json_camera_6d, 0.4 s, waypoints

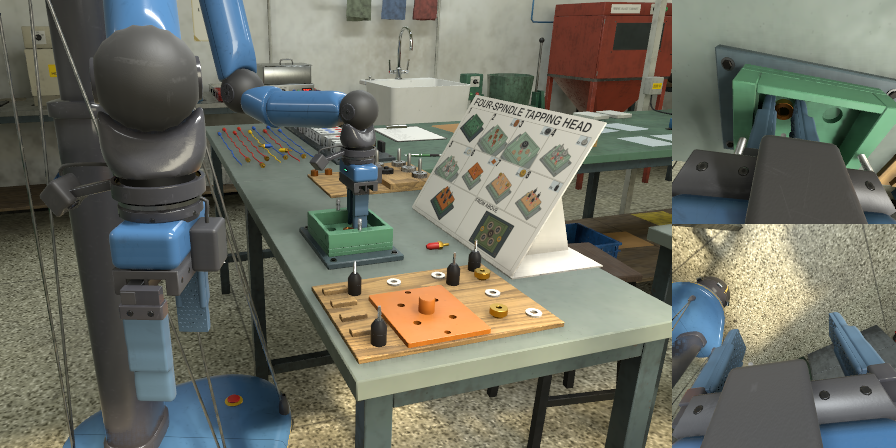R -136 106 482, 0 94 33, -4 33 -94, 94. L 44 -7 1154, 0 94 33, 30 31 -90, 20. Base. Camera 415, 0 -94 -33
{"right": {"position": [-0.136, 0.106, 0.482], "rotation": [0.999, 0.014, -0.041, -0.043, 0.329, -0.943], "gripper": 0.094}, "left": {"position": [0.044, -0.007, 1.154], "rotation": [0.952, -0.099, 0.288, 0.305, 0.314, -0.899], "gripper": 0.020}, "base": [0.000, 0.000, 0.000]}

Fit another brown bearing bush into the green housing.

{"right": {"position": [-0.136, 0.106, 0.482], "rotation": [0.999, 0.013, -0.041, -0.043, 0.329, -0.943], "gripper": 0.094}, "left": {"position": [0.043, -0.018, 1.151], "rotation": [0.953, -0.099, 0.285, 0.301, 0.312, -0.901], "gripper": 0.035}, "base": [0.000, 0.000, 0.000]}
